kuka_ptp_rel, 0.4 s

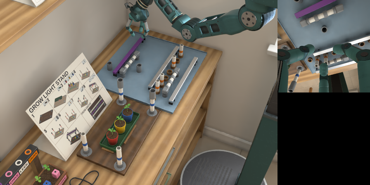R joints 17 47 74 33 -95 134, 628 -99 268, 0 1 -100, -76 -65 -1, 42, tips 0 -29 152, 26 15 152, -25 15 152. Torso joints 790. Base. Camera -64 1197 1327, 33 -62 -71, -88 -47 0

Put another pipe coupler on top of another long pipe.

PTP_REL {A1 0.08, A2 0.15, A3 0.28, A4 0.06, A5 -0.40, A6 0.18}
SET_torso({t1 -34.4})
